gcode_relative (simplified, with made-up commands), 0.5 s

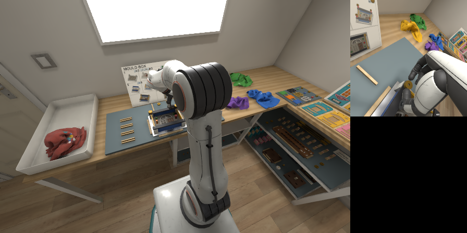R 612 -94 83, -2 0 -100, 19 -98 0, 15, tips 24 41 155, 24 93 157, 9 62 105, -14 57 94, -31 56 84. Base. Camera 16 130 669, 64 -23 -74, -34 -94 0

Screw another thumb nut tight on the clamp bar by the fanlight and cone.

G91 G1 X1.6 Y-1.9 Z0.0 A0.2 B-0.1 C38.9 S15.6
M100 (middle) -1.0 -0.1 0.7
